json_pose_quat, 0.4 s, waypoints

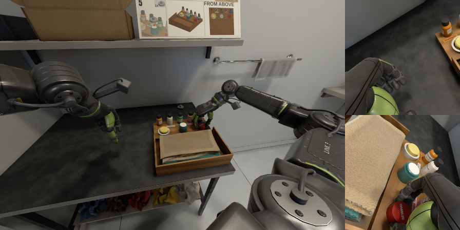R 397 -429 48, 1 1 -100, 51 86 1, 31, tips 15 23 124, 24 69 126, 6 69 125, -10 43 56, -22 41 51. L 438 -46 160, -16 -6 -99, -96 25 14, 46, tips 15 -16 124, 21 -77 125, 4 -78 125, -13 -78 122, -28 -80 109. Base. Head -33 35. Camera 94 -51 443, 68 -45 -58, -55 -84 0
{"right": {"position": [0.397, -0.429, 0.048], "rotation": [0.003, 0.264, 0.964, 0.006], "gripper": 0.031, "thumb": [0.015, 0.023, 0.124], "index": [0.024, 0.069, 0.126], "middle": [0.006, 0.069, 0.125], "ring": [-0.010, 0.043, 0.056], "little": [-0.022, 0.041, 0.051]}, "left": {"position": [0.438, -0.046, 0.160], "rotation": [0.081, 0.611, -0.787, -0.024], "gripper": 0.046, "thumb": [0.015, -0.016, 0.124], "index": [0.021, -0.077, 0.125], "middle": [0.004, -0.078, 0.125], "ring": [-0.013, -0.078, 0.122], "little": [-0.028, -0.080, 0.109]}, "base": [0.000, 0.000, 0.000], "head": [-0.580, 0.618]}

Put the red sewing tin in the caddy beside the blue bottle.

{"right": {"position": [0.397, -0.429, 0.049], "gripper": 0.040, "thumb": [0.015, 0.017, 0.125], "index": [0.024, 0.074, 0.126], "middle": [0.006, 0.075, 0.125], "little": [-0.021, 0.041, 0.051]}, "left": {"position": [0.439, -0.046, 0.160], "index": [0.021, -0.078, 0.125], "ring": [-0.013, -0.077, 0.122], "little": [-0.028, -0.079, 0.109]}, "head": [-0.578, 0.618]}
